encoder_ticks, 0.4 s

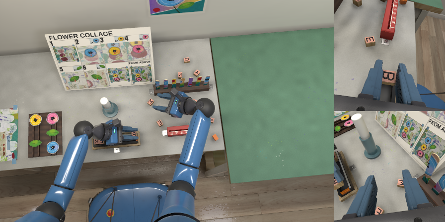R joints 22 10 86 54 -91 96, 544 -207 160, 34 73 -59, 91 -42 0, 44. L joints -20 4 82 51 -73 102, 431 -91 96, -2 -78 -62, -100 0 4, 25. Torso joints 845. Base. Camera 198 -206 1383, 24 -2 -97, -9 -100 0
2294,2157,3028,2658,1016,3146,44,1817,2098,2985,2626,1212,3210,25,845,0,0,2048

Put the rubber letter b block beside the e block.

2295,2158,3025,2658,1016,3145,44,1983,2041,3072,2618,1074,3113,14,845,0,0,2048
